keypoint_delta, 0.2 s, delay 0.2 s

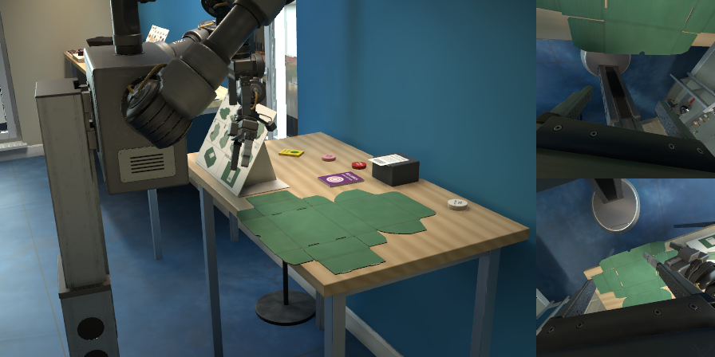R -84 358 1535, 0 100 0, -32 0 95, 110. L -99 558 1660, -18 87 -45, 33 -38 -87, 110. Base. Camera 739, -1 34 94, 100 3 0

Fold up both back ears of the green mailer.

R500500500 L518472513531561564517492577 B500500500
